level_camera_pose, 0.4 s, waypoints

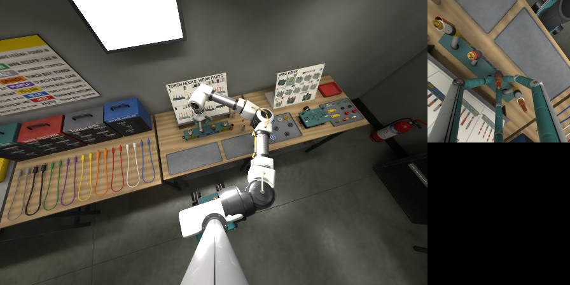R -89 901 508, 0 100 0, -86 0 -51, 21, tips 0 -17 200, 14 9 200, -15 9 199. Base. Camera 1073, 0 92 40, 100 0 0
R478725377500600500414500449021t500500500i500500500m500500500 B500500500

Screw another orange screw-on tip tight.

R478725377500600500497500400021
